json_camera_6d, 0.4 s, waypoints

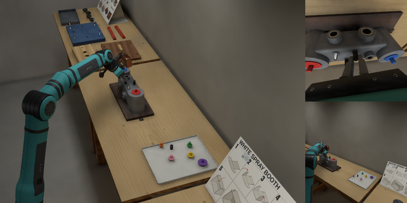R -164 -135 2237, 49 50 71, -51 -50 70, 15. Camera 2167, 0 -81 -58
{"arm": {"position": [-0.164, -0.135, 2.237], "rotation": [-0.710, 0.705, -0.011, -0.509, -0.502, 0.700], "gripper": 0.015}}

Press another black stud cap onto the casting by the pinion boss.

{"arm": {"position": [-0.164, -0.136, 2.236], "rotation": [-0.710, 0.704, -0.013, -0.509, -0.500, 0.701], "gripper": 0.030}}
